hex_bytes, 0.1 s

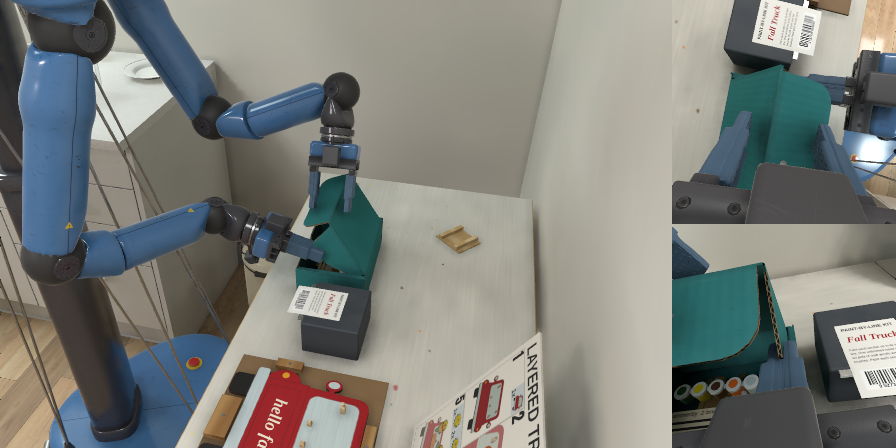R -37 741 928, 94 27 -21, -22 -1 -98, 2. L -12 664 988, -10 87 -49, -98 1 21, 60. Base. Camera 853, 0 59 81, 100 0 0

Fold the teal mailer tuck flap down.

800800800800800800FEB7E67DC8327E07FE7E45BA800800800
